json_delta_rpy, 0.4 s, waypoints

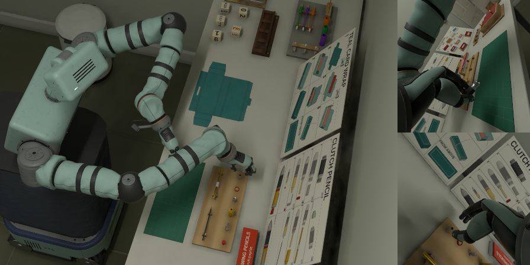R 737 -12 63, 0 0 -100, 100 8 0, 28, tips 12 19 104, 18 59 105, 4 60 105. L 526 -29 84, 34 -4 -94, -66 70 -27, 10, tips 13 -26 105, 18 -49 105, 4 -48 106. Base. Camera 794 -969 1777, -11 52 -84, 97 24 2

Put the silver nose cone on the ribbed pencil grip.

{"right": {"position": {"x": 0.1, "y": -0.1, "z": -0.4}, "grip": 0.35, "thumb": {"thumb_x": -0.2, "thumb_y": -0.7, "thumb_z": 0.2}, "index": {"index_x": 0.0, "index_y": 0.2, "index_z": -0.6}, "middle": {"middle_x": 0.0, "middle_y": 0.1, "middle_z": 0.1}}, "left": {"position": {"x": -0.8, "y": 6.4, "z": 17.4}, "rotation": {"roll": 12.0, "pitch": -10.6, "yaw": -25.8}, "grip": 0.00, "thumb": {"thumb_x": 1.3, "thumb_y": -21.1, "thumb_z": -8.0}, "index": {"index_x": -0.7, "index_y": 13.0, "index_z": -5.5}, "middle": {"middle_x": -0.4, "middle_y": 7.3, "middle_z": -3.1}}, "base": {"forward": -0.1, "left": 0.2, "turn_left": 0.0}}
